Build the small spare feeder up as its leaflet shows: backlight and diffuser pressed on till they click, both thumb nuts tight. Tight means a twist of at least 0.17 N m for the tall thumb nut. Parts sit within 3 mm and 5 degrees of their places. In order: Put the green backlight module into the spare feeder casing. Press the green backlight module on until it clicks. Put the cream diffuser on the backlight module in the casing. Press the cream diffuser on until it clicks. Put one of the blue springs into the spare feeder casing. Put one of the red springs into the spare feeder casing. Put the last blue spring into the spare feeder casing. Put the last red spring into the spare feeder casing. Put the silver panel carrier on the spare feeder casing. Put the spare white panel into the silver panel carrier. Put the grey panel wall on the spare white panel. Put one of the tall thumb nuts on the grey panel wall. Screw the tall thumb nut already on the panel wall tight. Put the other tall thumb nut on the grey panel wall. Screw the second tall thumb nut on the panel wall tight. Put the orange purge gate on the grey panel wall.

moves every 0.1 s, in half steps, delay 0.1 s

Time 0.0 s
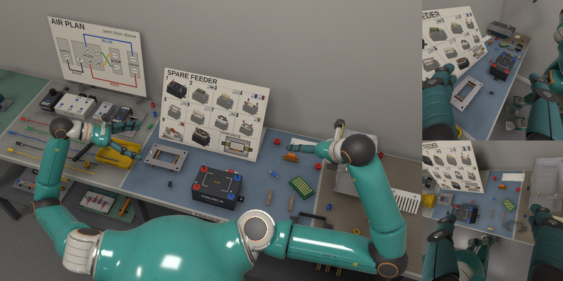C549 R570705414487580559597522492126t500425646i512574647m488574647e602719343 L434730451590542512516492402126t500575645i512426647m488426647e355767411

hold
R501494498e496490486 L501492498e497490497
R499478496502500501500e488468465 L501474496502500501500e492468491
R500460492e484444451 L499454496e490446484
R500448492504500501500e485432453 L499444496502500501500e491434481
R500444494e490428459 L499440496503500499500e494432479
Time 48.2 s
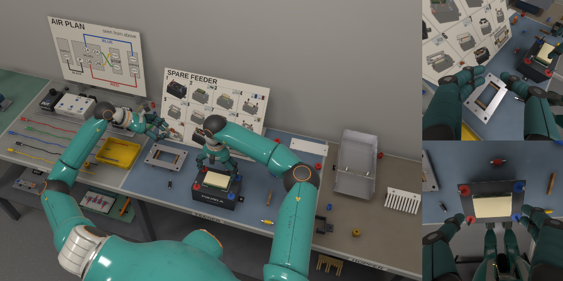C549 R500758438500600501594500466100t500441646i512558647m488558647e554699386 L452749478573565521527500404026t500522645i512479647m488479647e371744410

R552488489503500499500m500489500
R574506484504500499500i500489500m500489500
R592516481504500499500t500504500i500489500m500489500
R598522481505500497500t500503500i500489500m500488500e579500456
R599524479505500497500t500505500i500489500m500488500
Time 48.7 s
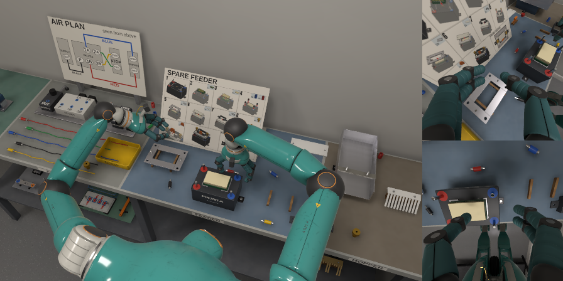C549 R521759434501600505594500466070t500454646i512541647m488541647e572697378 L452749478573565521527500404026t500522645i512479647m488479647e371744410

R597524478505500497500t500507500i500488500m500488500
R599524479505500497500t500509500i500488500m500488500
R598524481504500499500t500511500i500487500m500488500
R598524481505500497500t500512500i500494500m500494500
R596524480505498497500t500512500i500494500m500494500
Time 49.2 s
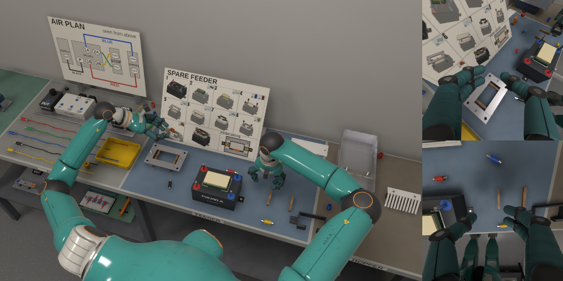C549 R545765429503599510594501466043t500465646i512525647m488525647e587699366 L452749478574565521527500404026t500522645i512479647m488479647e371744410

R597524478505498497500t500502499i500497499m500498499
R599524479505500497500t500504499i500493499m500494499
R601524479505500497500t500503500i500499500m500499500
R598524481504500499500t500506499i500497499m500497499
R598524481505500497500t500502500i500502500m500501500e528502446
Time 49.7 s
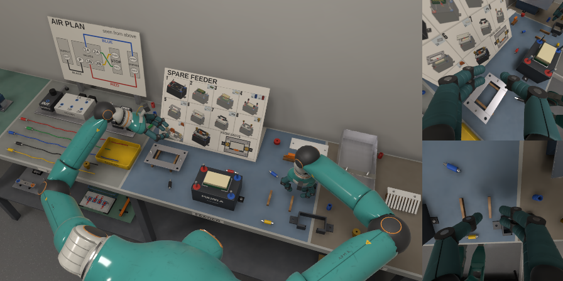C549 R572771423505599515594500467029t500474645i512520647m488520646e600702350 L452749478573565521527500404026t500522645i512479647m488479647e371744410

R592524481505500497500t500502500i500499500m500499500e522500450
R583520482505500497500t500505499i500497499m500497499
R572518485504500499500t500501500i500499500m500500501
R555514490503500499500t500501500i500502500m500502500
R540510494503500499500t500499501i500503501m500503501
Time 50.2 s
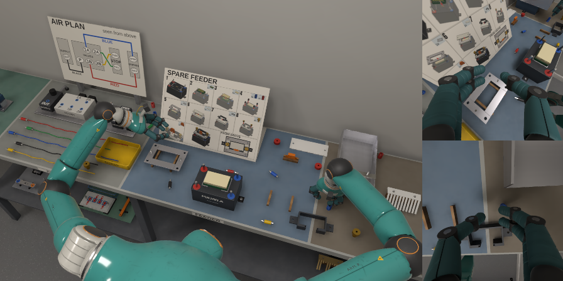C549 R596777418506598519595500467024t500478645i512519646m488519646e606704336 L452749478573565521527500404026t500522645i512479647m488479647e371744410

R520504496
hold
R500500500
hold
R500504500
R500516500
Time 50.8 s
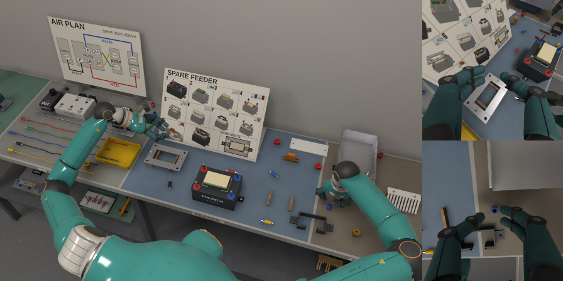C549 R598778418507598520595500467026t500478646i512521647m488521647e606704335 L452749478573565521527500404026t500522645i512479647m488479647e371744410

R499530502
R501540503
R501542503
R502536501
R500528500
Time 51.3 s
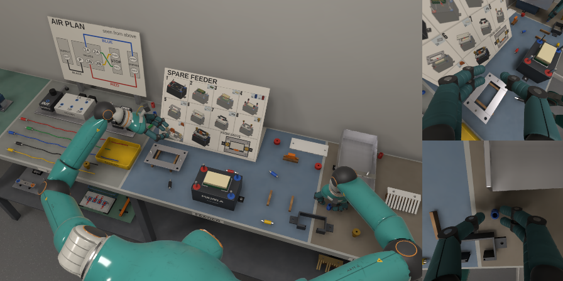C549 R599787418507598519595500468026t500478646i512521647m488521647e606708337 L452749478573565521527500404026t500522645i512479647m488479647e371744410

R500514500
hold
hold
Rt500505500i500496500m500496500
Ri500495500m500495500
Rt500505500i500495500m500495500
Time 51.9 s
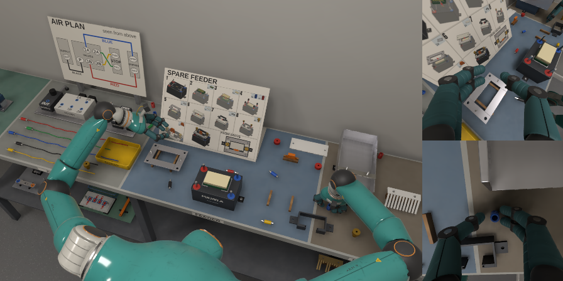C549 R599789418507598520595500467025t500478646i512520647m488520647e606710337 L452749478573565521527500404026t500522645i512479647m488479647e371744410

Rt500505500i500495500m500495500
Rt500505500i500495500m500495500
Rt500505500i500495500m500495500
Rt500505500i500494500m500495500
Rt500501500i500499500m500494500
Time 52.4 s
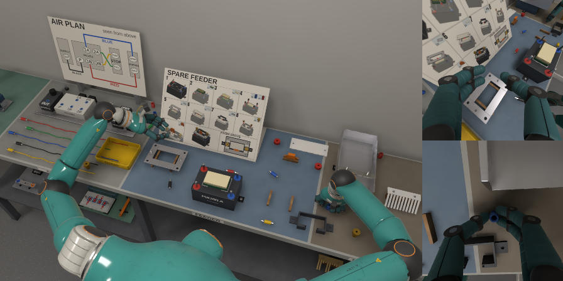C549 R599789418507598520595500467009t500486646i512513647m488513647e606710337 L452749478573565521527500404026t500522645i512479647m488479647e371744410

Rt500504498i500497498m500497498
Rt500508496i500494497m500495497
Rt500512494i500491496m500494496
Rt500511495
Rt500510496
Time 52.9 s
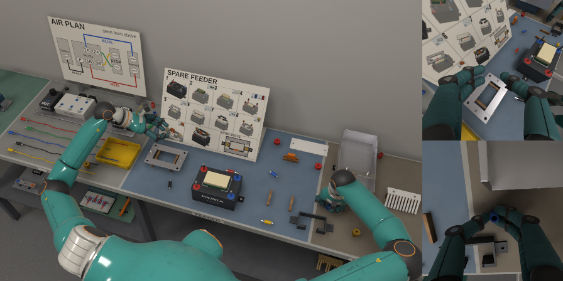C549 R599789418507598519595500467005t500488645i512511646m488511646e606710337 L452749478573565521527500404026t500522645i512479647m488479647e371744410

R500496500t500506498i500494498m500496499
R500492500m500495499
R500484500
R500478500m500495498
R499470502
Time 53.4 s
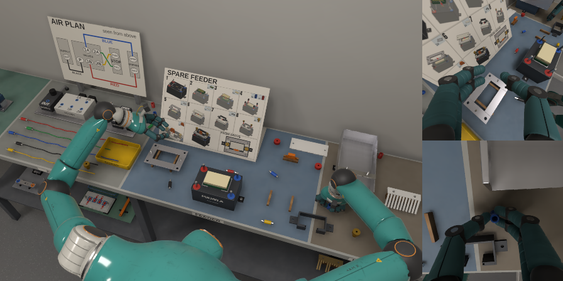C549 R599788418507598519595500467005t500489645i512511646m488511646e606709337 L452749478573565521527500404026t500522645i512479647m488479647e371744410

R499468502
R500478500
hold
hold
hold
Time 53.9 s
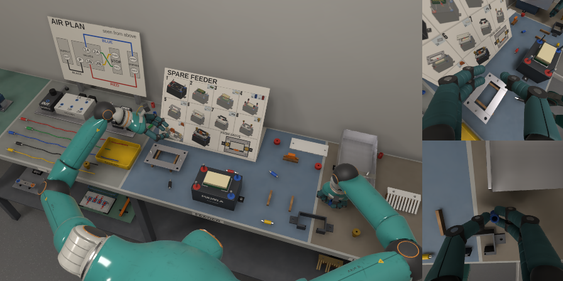C549 R599782418507598520595500467005t500489645i512511646m488511646e606706336 L452749478573565521527500404026t500522645i512479647m488479647e371744410

R479494502
R455488503498500499500
R434482504e491486522
R421478505496500499500e489484530
R410476505e484486537
R402474505496500501500
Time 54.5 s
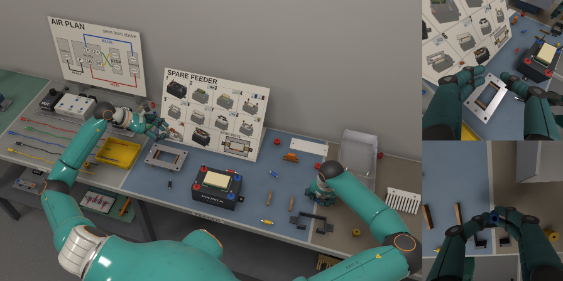C549 R586778419507598518595499467005t500489645i512511646m488511646e605704340 L452749478573565521527500404026t500522645i512479647m488479647e371744410

R401472507496500499500
R400474506496500499500
R401474507496500501500
R401472507496500501500
R402474505496500501500
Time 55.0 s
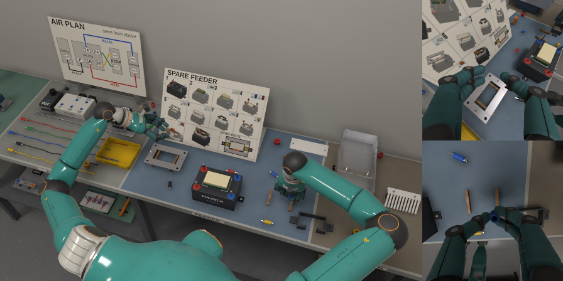C549 R556770421508599515594497467005t500489645i512511646m488511646e596701356 L452749478573565521527500404026t500522645i512479647m488479647e371744410

R400474506496500499500
R400472506496500499500e443482560
R401472507496500501500e440480557
R404474505496500501500
R406478504
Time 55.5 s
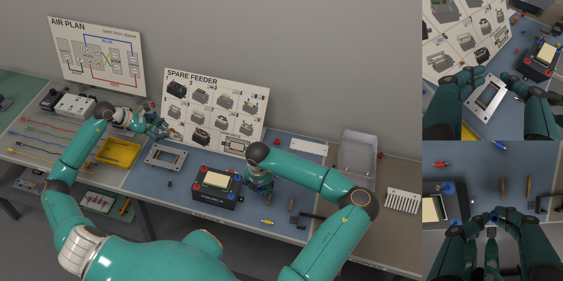C549 R532763422508599511594496467005t500489645i512511646m488511646e584698368 L452748478573565521527500404026t500522645i512479647m488479647e371743410

R419480506498500499500
R436486505498500499500
R455496503
R474502502
R489504501
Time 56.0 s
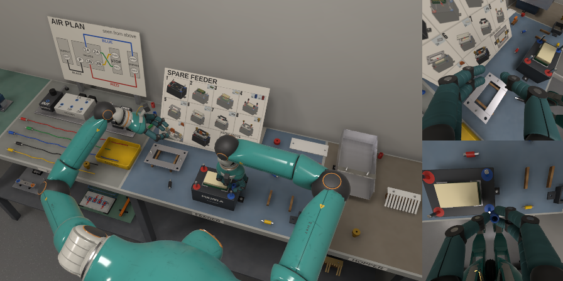C549 R512759423509599509594495467005t500489645i512511646m488511646e569696379 L452749478573565521527500404026t500522645i512479647m488479647e371744410

hold
R500500500
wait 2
R500506500
R500510500502500501500
R500510500
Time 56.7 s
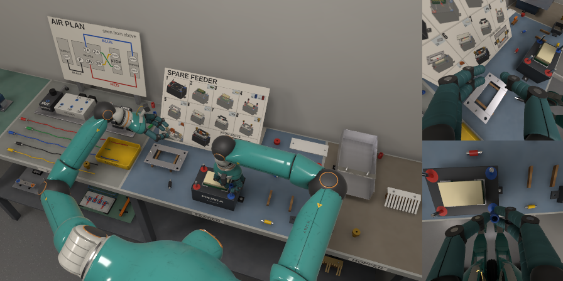C549 R511760424509599509594495467005t500489645i512511646m488511646e569696379 L452749478573565521527500404026t500522645i512479647m488479647e371744410

R502508501
R500510500
R498512499
R500512500
R500512500
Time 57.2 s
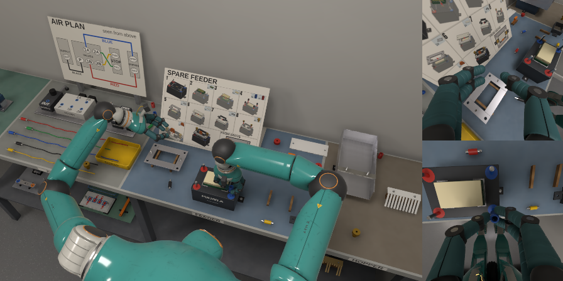C549 R511763424508599510594495467005t500489645i512511646m488511646e569698380 L452749478573565521527500404026t500522645i512479647m488479647e371744410

R500508500
hold
hold
R500512500
R500524500
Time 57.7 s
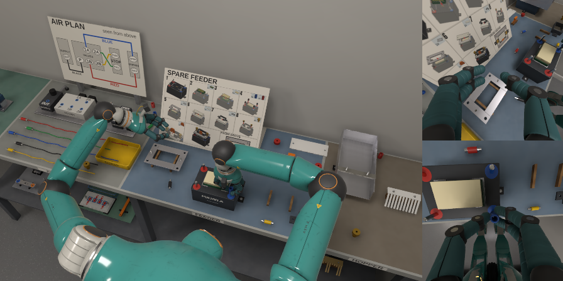C549 R511765424508599510594495467005t500489645i512511646m488511646e569699380 L452749478573565521527500404026t500522645i512479647m488479647e371744410

R500528500
R500522500
R500514500
hold
hold
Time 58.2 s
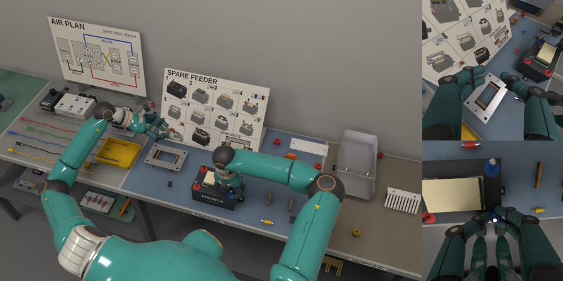C549 R511771423508599510594495467005t500489645i512511646m488511646e569702380 L452749478573565521527500404026t500522645i512479647m488479647e371744410

hold
R500498500t500503499i500497499m500498499 L500478500
R500496500t500499500i500499500m500499500 L500454500
Rt500498500i500502500m500501500 L500432500
R500498500t500497500i500503500m500503500 L502422501e512464523
R500498500t500497500i500504500m500504500 L501416503
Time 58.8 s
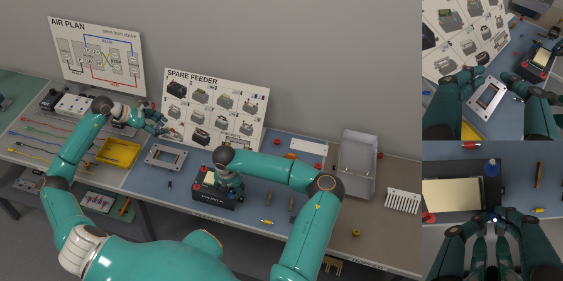C549 R511770423508599510594495467008t500487645i512512647m488512647e569702380 L452738478573565521527500404026t500522645i512479647m488479647e372737413

R500496500t500493500i500508500m500509500 L499416502
R500490500t500493500i500508500 L500428500
R500486500t500494500 L501444498
R500482500 L500470500
R500476500
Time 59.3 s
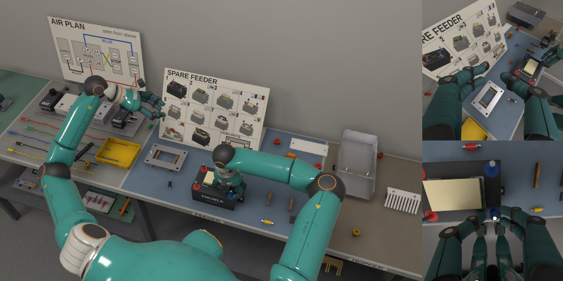C549 R511768423508599510594495467025t500479645i512521647m488521647e569700380 L452719478573565521527500404026t500522645i512479647m488479647e375728418

R500470500 L500500500
R500466500
R500464500 L500500500
R500468500
R500480500
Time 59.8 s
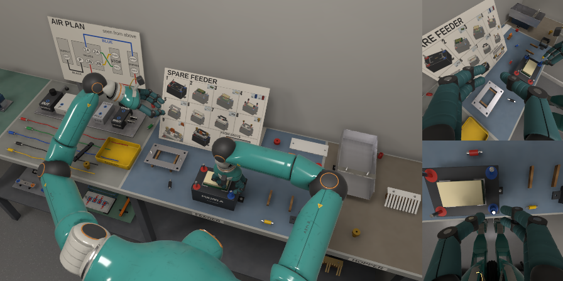C549 R511760423508599510594495468026t500478645i512522647m488521647e569696379 L452718478573565521527500404026t500522645i512479647m488479647e375728418

hold
hold
hold
B502498500
B509493501
B519486501
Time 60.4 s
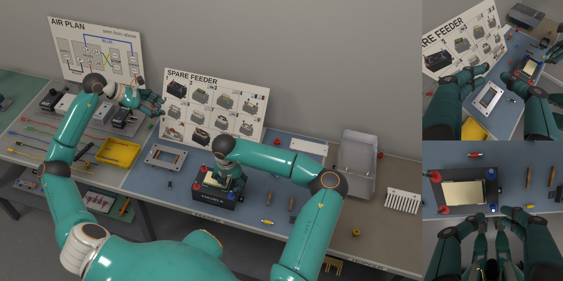C549 R511757423508599510594495467027t500478645i512522647m488521647e570695379 L453719478574564521527500404026t500522645i512479647m488479647e375728418

B529479502
B538474502
B543470503
R501500503 B546467503
B546467503
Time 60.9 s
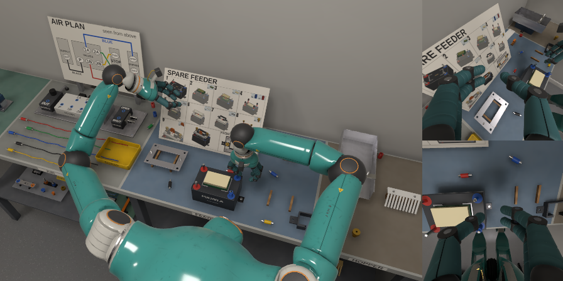C549 R527758435508599510595495468027t500478645i512522647m488521647e586695391 L468719489573564521528500404026t500522645i512479647m488479647e391728429

B544468503
B540471502
B533476502
B525482502
B515489501
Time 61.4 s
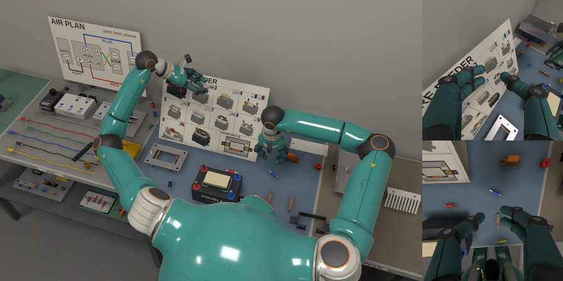C549 R551758453508599510595496469027t500478645i512522647m488521647e610695410 L492719506573565522529500404026t500522645i512479647m488479647e415728445

B506496500
hold
hold
hold
hold
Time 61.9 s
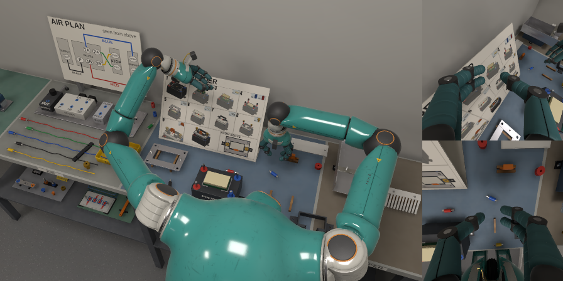C549 R552757454508599510595495469027t500478645i512522647m488521647e612695411 L493718507573564522529500404026t500522645i512479647m488479647e417728446

hold
hold
hold
R512484502500498500500t500501500i500499500m500499500 L487512489500494500500
R529472503503494499500 L473526479500486500500
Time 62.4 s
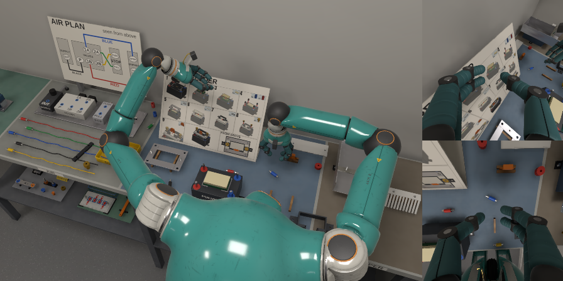C549 R553757454508599510595495469027t500478645i512522647m488521647e612695411 L493719507573565522529500404026t500522645i512479647m488479647e417728446

R555476505505486497500 L460536468500478500500
R579488508507480498500 L453542462500474500500
R598498510507476498500 L447550456500472500500
R605502512509476497500 L444556453500470500500e436530417
R607502513509474497500 L440558452500468500500e443536413
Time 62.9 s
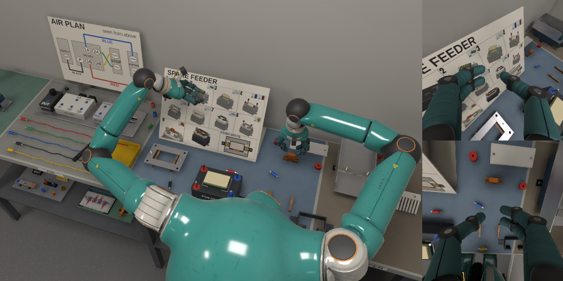C549 R569753456508598516598495483025t500479645i512521647m488520646e624694402 L482729499567564537548500412026t500522645i512479647m488479647e402733431

R607502513509474497500 L439556454500468500500e452538412
R608502511509474497500 L440558452500468500500e463540411
R608500511509476497500 L442556452499470502500e471542411
R608504511509476497500 L445554455497470501500
R607504513509474497500 L449548461500472500500
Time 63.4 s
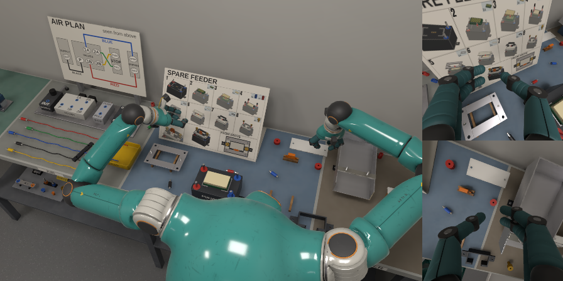C549 R598753459506596526600493506025t500479645i512521647m488520646e640696385 L466744486554564555571500430026t500522645i512479647m488479647e390744407

R605506512509474499500 L460540468500478500500
R607504513509474499500 L468532475499484502500
R609502513511474499500 L483518486499490502500
R607502513510474501500 L495506496
R609504513510474501500
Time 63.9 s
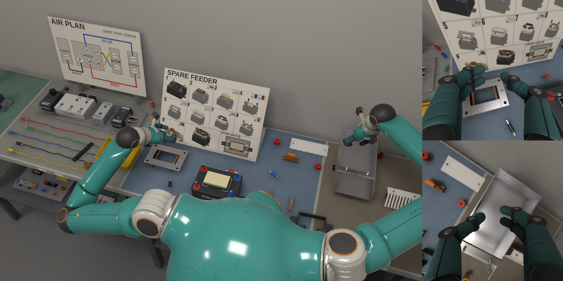C549 R627754463499594535595490528025t500479645i512521647m488520646e648699371 L456753479543564564583500444026t500522645i512479647m488479647e388752391

R607508513510474501500
R605516512511476499500
R599530510509476499500e500524506
R581554509508480500500
R556574507506486500500
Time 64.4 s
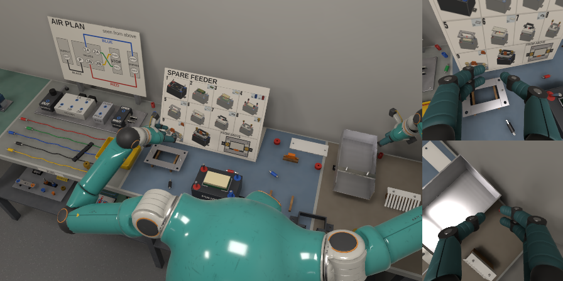C549 R656758466489590542587488549025t500479645i512521647m488520646e650705368 L456753479543564564583500444026t500522645i512479647m488479647e388752391

R530582503
R510576501
R500560500501500498500
R497544501
R500522500
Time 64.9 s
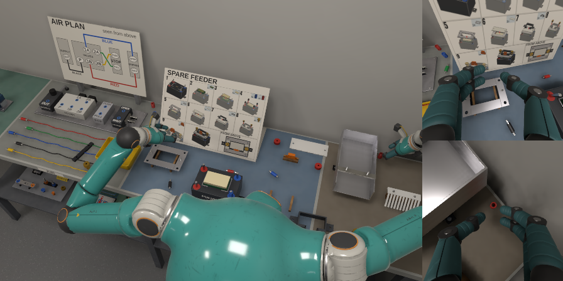C549 R663777467487589543583486554025t500479645i512521647m488520646e649716371 L456753479543564564583500444026t500522645i512479647m488479647e388752391

R500508500
hold
R498500499
hold
R499502502
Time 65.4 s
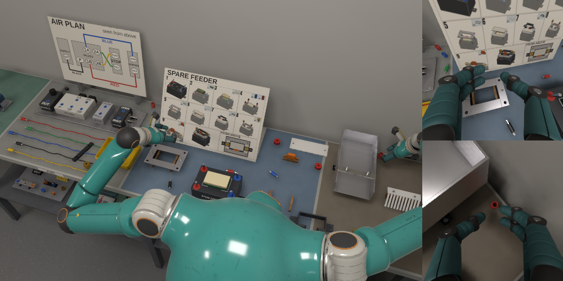C549 R663780467487589544583486554025t500479645i512521647m488520646e649717372 L456753479543564564583500444026t500522645i512479647m488479647e388752391

R496508513
R490516526
R489526528
R493534523
R496534511
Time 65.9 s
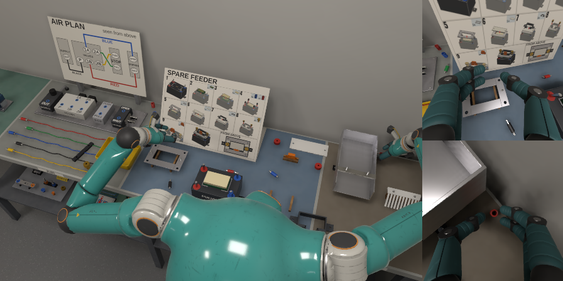C549 R661786472487589543583486554025t500479645i512521647m488520646e646721378 L456754479543564564583500444026t500522645i512479647m488479647e388752391

R499528504
R500516500
hold
hold
Rt500504500i500496500m500496500
Rt500505500i500495500m500495500
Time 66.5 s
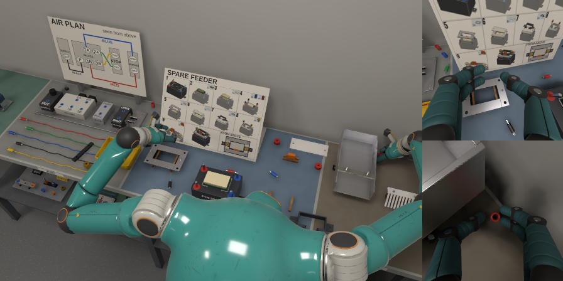C549 R661789473487589543583486554025t500479645i512521647m488520646e645723378 L456753479543564564583500444026t500522645i512479647m488479647e388752391

Ri500495500m500495500
Rt500505500i500495500m500495500
Rt500505500i500495500m500495500
Rt500505500i500495500m500495500
Rt500505500i500495500m500495500
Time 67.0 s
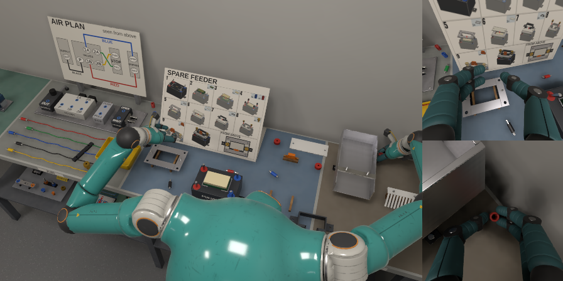C549 R661789473487589543583486554010t500486645i512513647m488513647e645723378 L456753479543564564583500444026t500522645i512479647m488479647e388752391

Rt500501500i500499500m500499500
Rt500504498i500497498m500497498
Rt500508496i500494497m500494497
Rt500511495i500492497m500492497
Rm500492497
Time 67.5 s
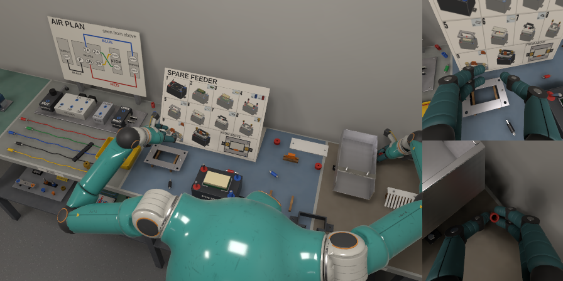C549 R661789473487589543583486554006t500488645i512511646m488512646e645723378 L456753479543564564583500444026t500522645i512479647m488479647e388752391

Rm500491497
R500496500
R501492498
R503488490
R504488480
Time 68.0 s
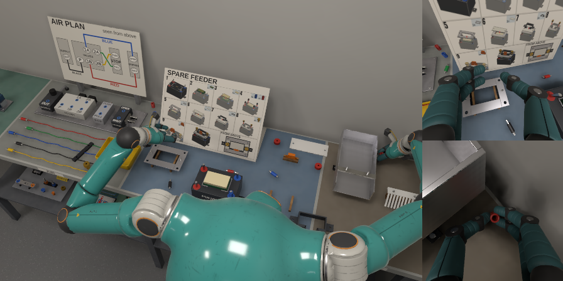C549 R661788472487589543583486554005t500489645i512510646m488511646e645723378 L456753479543564564583500444026t500522645i512479647m488479647e388752391

R506490468
R506490462
R504492474
hold
hold
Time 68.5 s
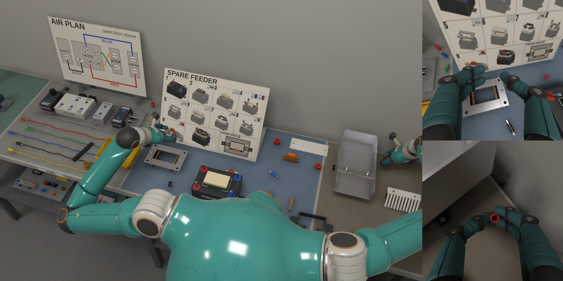C549 R663786465487589544583486553005t500489645i512510646m488511646e649720370 L456753479543564564583500444026t500522645i512479647m488479647e388752391

hold
R500478500
R500452500
R502428501
R500414500
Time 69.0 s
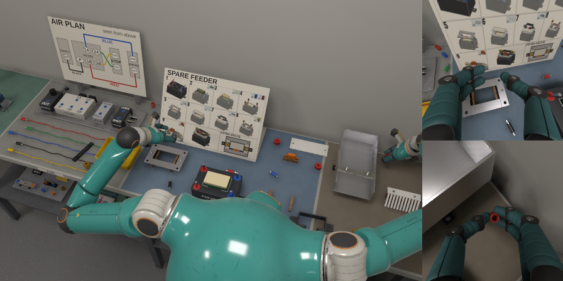C549 R663777466487589544583486554005t500489645i512510646m488511647e650715369 L456753479543564564583500444026t500522645i512479647m488479647e388752391

R490404499500498500500
R478402495e502448488
R454416488498496499500
R428436482498492499500
R410466478496490499500
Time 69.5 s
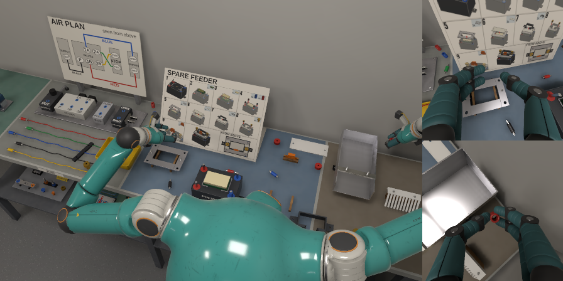C549 R655755464487589543582486556005t500489645i512510646m488511647e650705366 L456753479543564564583500444026t500522645i512479647m488479647e388752391

R402484478496490499500
R398498476496492499500
R397502474498492499500
R397504474498490499500
R397504474496490499500
